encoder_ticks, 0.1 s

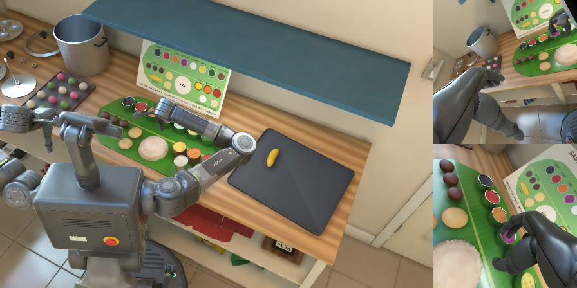R joints 86 46 -70 121 57 -82 54, 494 -126 88, 2 0 -100, 95 30 2, 48, tips 15 15 125, 24 78 125, 6 78 125, -10 40 66, -22 39 60. L joints 153 49 -65 136 126 -107 94, 225 158 324, 0 0 -100, -100 0 0, 96, tips 15 12 123, 21 -106 124, 4 -106 125, -13 -107 122, -28 -104 102. Torso joints 185. Base. Camera -517 -369 1307, 60 1 -80, 5 -100 3
3027,2576,1257,3430,2694,1119,2665,48,15,15,125,24,78,125,6,78,125,-10,40,66,-22,39,60,3791,2610,1306,3593,3484,836,3122,96,15,12,123,21,-106,124,4,-106,125,-13,-107,122,-28,-104,102,185,0,0,2048

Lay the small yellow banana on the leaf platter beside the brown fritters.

3009,2712,1283,3449,2786,1212,2511,48,15,15,125,24,79,125,6,78,125,-10,40,65,-21,39,59,3792,2609,1307,3591,3484,835,3122,96,15,12,123,21,-106,124,4,-106,125,-13,-107,122,-28,-104,102,185,0,0,2048
